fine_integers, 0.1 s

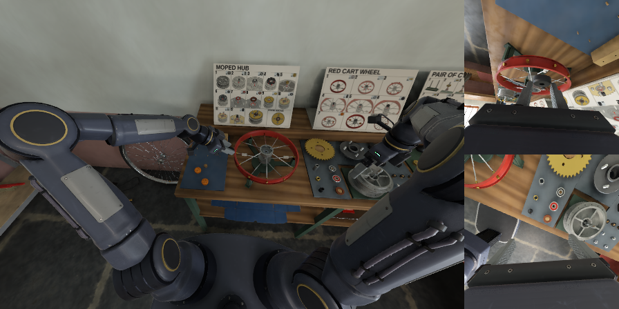R 389 -422 217, 0 0 -100, 50 -86 0, 110. L 491 56 151, 27 -61 -75, 91 41 0, 36. Base. Head 5 52. Camera 47 7 678, 61 5 -79, 9 -100 0
38868,-42236,21665,-30303,-8193,-2,10971,49055,5629,15052,13473,20852,-5153,3561,0,0,0,874,9061

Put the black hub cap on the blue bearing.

38854,-42246,21649,-30291,-8189,-3,10971,50486,495,15270,13038,21007,-5090,28,-5,-14,1,870,9061
